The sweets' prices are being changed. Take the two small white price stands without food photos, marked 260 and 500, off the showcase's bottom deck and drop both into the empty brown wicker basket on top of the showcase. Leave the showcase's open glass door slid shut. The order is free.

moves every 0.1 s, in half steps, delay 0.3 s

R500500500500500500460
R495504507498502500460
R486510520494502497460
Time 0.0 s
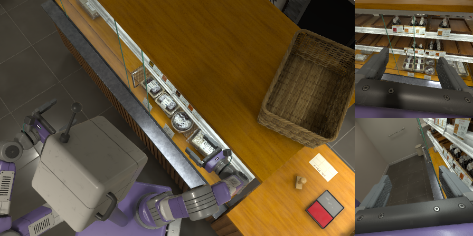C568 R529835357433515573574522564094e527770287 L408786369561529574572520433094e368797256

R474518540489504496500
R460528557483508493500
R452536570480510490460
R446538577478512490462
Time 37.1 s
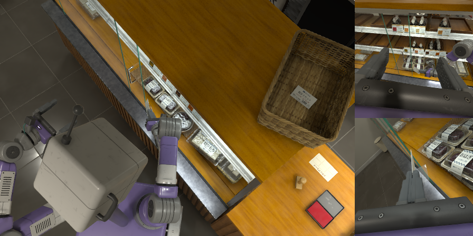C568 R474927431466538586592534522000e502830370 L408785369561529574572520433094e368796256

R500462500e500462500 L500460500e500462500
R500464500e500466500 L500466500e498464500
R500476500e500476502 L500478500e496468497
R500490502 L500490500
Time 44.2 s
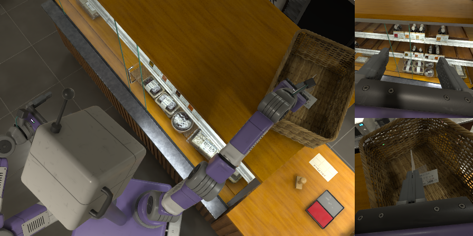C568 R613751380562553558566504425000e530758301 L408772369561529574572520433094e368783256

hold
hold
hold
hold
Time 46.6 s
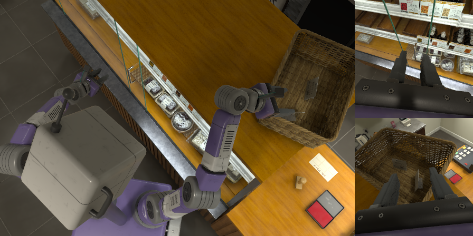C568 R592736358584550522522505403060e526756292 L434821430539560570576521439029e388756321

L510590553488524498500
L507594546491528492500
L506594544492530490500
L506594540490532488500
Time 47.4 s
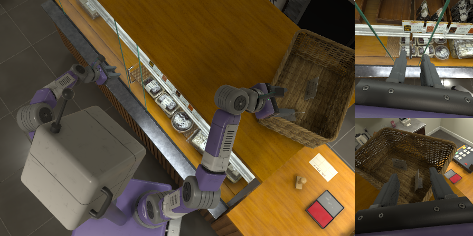C568 R592736358584550522522505403060e526756292 L439859450564566540549506413029e384785363

L503518507498506498500
hold
hold
hold
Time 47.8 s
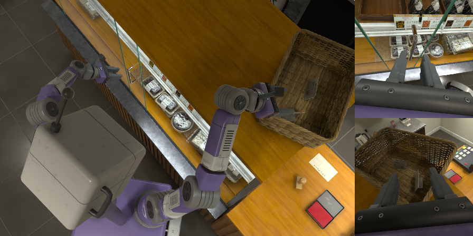C568 R592736358584550522522505403060e526756292 L440869454571563530539500408029e384797371

L507508505
L518516510
L530526514
L535534517
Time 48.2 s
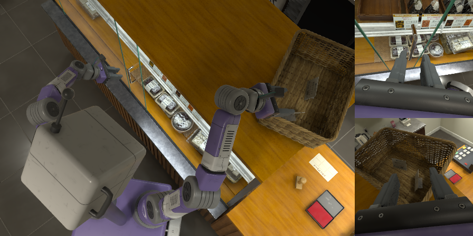C568 R592736358584550522522505403060e526756292 L440870455571563530539500408029e385798372

L535532517
L531528516
L524522511
L517514507
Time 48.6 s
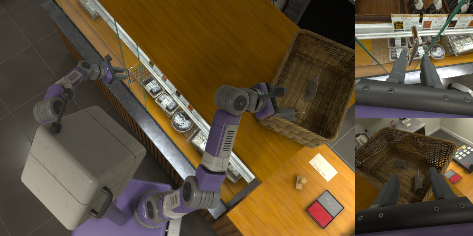C568 R592736358584550522522505403060e526756292 L448876458571563530539500408029e390804376

L507506503
L502502500
L500500500
L500500500500498500495
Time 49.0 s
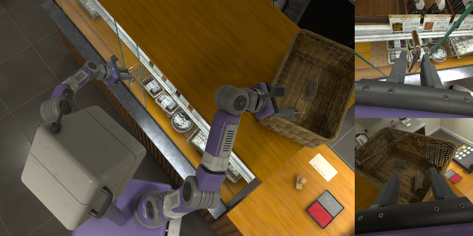C568 R593736358584550522522505403060e526756292 L452880460571563531539500408029e392807378

hold
hold
hold
L500500500500500500495
hold
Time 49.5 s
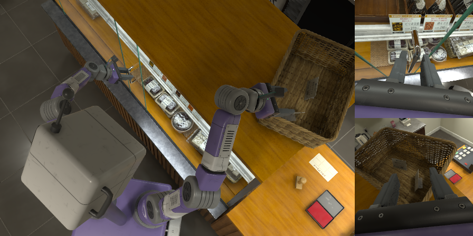C568 R592736358584550522522505403060e526756292 L452880460571563531540500408024e392807378

L500500500500500500495
hold
L500500500500500500495
hold
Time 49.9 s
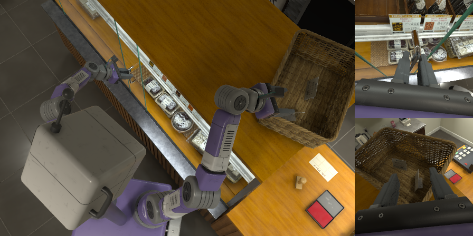C568 R592736358584550522522505403060e526756292 L452880460571563531540500408014e392807378

L500500500500500500497
hold
hold
hold
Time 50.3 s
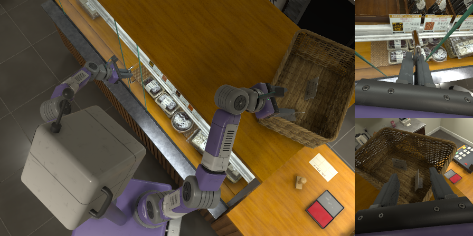C568 R592736358584550522522505403060e526756292 L452880460571563531540500408010e392807378

L509500487500504500500
L521500474500506500500
L540500451500510500500
L559500428500514500500
L574500411500518500500
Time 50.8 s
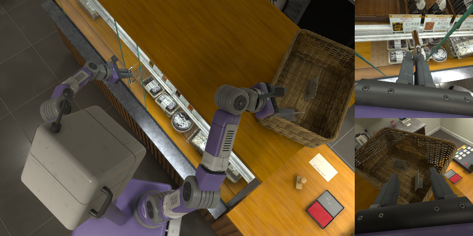C568 R592736359584550522522505403060e526756292 L452880460571563531540500408010e392806378

L582500404500520500500
L582500402500520500500
L582500402500518500500
L584500402500518500500
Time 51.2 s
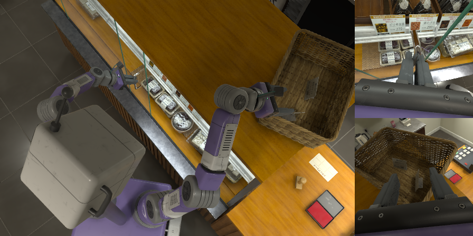C568 R592736358584550522522505403060e526756292 L463880447573563526534500406010e391800375

L585500400500518500500
L585500400500516500500
L584500402500516500500
L584500402500516500500
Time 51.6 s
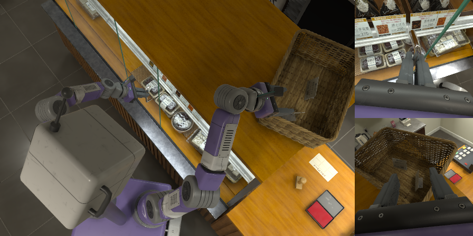C568 R592736358584550522522505403060e526756292 L478880428575563519525500403010e393797374

L584500402500514500500
L584500402500514500500
L584500402500514498500
L584500404500512498500
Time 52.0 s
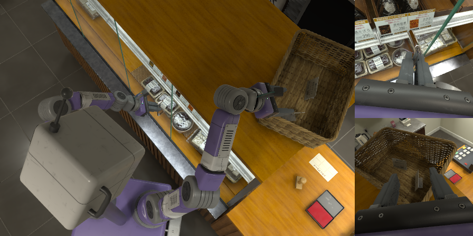C568 R592735358584550522522505403060e526756292 L493880409577563514518500402010e396797375

L584500404500512500500
L583500406500512500500e561514512
L583500406500510500500e567516511
L583500408500508500500e569518509
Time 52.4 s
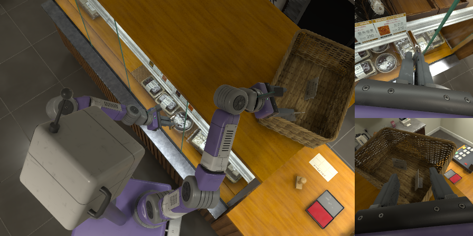C568 R592735358584550522522505403060e526756292 L508880391577562510513500401010e403801378

L583500408500508498500e578520505
L581500410500508498500e582520500
L581500410500508498500e584522496
L581500410500508500500e587522491
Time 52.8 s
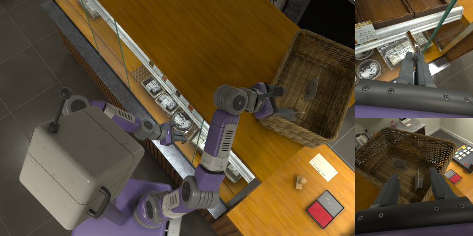C568 R592735358584550522522505403060e526756292 L526880370578563506508500400010e418805380

L583500410e591520483
L583500410500506498500e595518474
L580500412e592514467
L580500412e591516461
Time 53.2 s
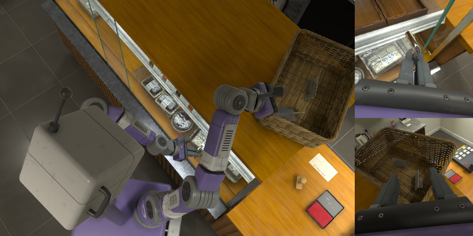C568 R592735358584550522522505403060e526756292 L539880353578563504505500400010e436809377

L580500414500504498500e588516454
L580500416e583514449
L575500419500504498500e575514447
L564500433e562512451
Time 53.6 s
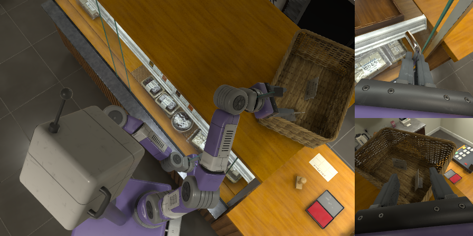C568 R592735358584550522522505403060e526756292 L554880335578563503504500400010e455811369

L553500447e546510460
L540500463e532508470
L532500474e523508478
L529500475e520510481
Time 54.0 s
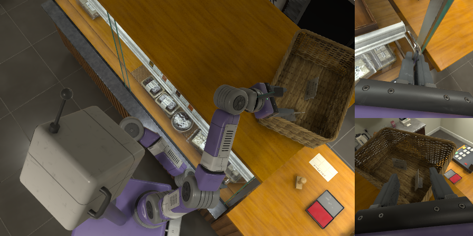C568 R592735358584550522522505403060e526756292 L568880319578563502503500400010e469813358

L532500472
L534500470
hold
hold
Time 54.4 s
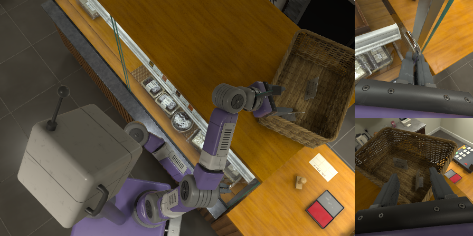C568 R591735359584550522522505403060e526756292 L569880317578563504505500400010e471813356

L524498482
L514498492500508498518
L513498494
hold
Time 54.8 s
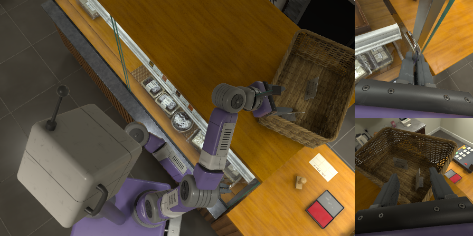C568 R591735359584550522522505403060e526756292 L569880317577563504505500400010e471813356

hold
hold
L498500502
L496500501
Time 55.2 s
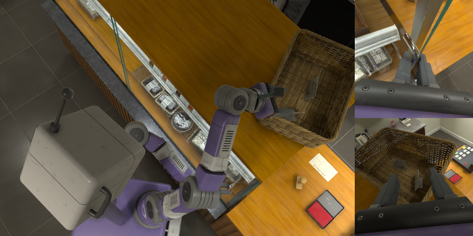C568 R592736358584550522522505403060e526756292 L571879316578563502503500400028e471813356

L487500502
L477500502
L465500503
L450498507500502500528
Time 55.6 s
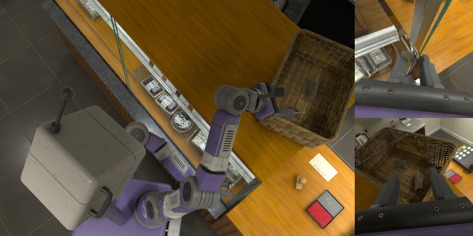C568 R592736358584550522522505403060e526756292 L570879316578562502502500400028e470813357

L435496520
L424494532500502500500
L426492545500504500500
L435492551500504500500
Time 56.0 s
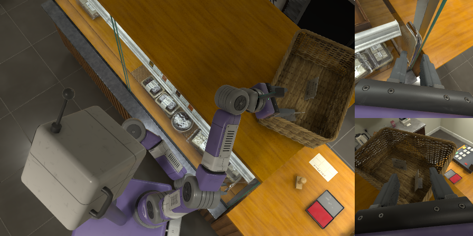C568 R592736358584550522522505403060e526756292 L561879317578562501501500400028e463812364

L453494542
L472498529500502500500
L489500514
L497500504
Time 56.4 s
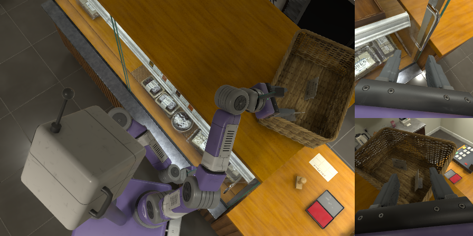C568 R592736358584550522522505403060e526756292 L546877327578562500499500400056e448808372

hold
hold
hold
hold
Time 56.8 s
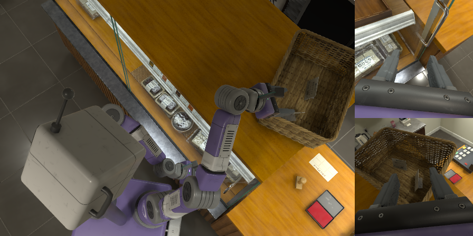C568 R592736358584550522522505403060e526756292 L543877330578562499498500400056e445808374

hold
hold
hold
hold
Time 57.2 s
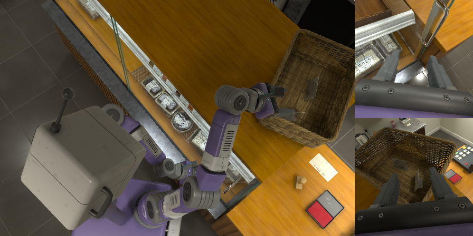C568 R592736358584550522522505403060e526756292 L543877330578562499499500400056e445808373

hold
hold
hold
hold
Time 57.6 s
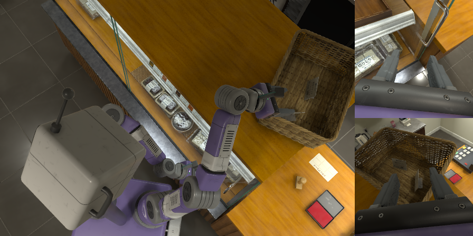C568 R592736358584550522522505403060e526756292 L543877330578562499499500400056e445808373

done
